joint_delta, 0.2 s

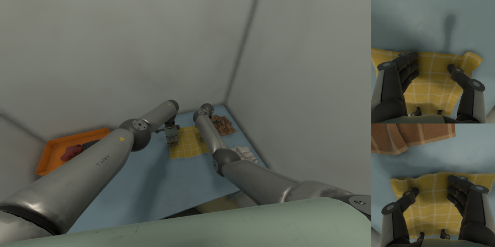R joints 35 -9 -2 48 48 -82 132, 625 -184 818, -2 2 -100, -99 -14 2, 59, tips 0 -39 145, 23 38 147, 0 37 147, -23 38 147. L joints 68 -15 -125 17 -61 20 -44, 614 23 818, -1 0 -100, 100 5 -1, 60, tips 0 39 145, 23 -38 147, 0 -38 147, -23 -38 147. Torso joints 870. Base. Head -7 52. Camera 129 -10 1590, 61 -7 -79, -12 -99 0

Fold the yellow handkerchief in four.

R504499505488494506504497t500504499i500498500m500498500r500497500 L498496481495505519508496t500495499i500502500m500502500r500502499 B500500500 E501500
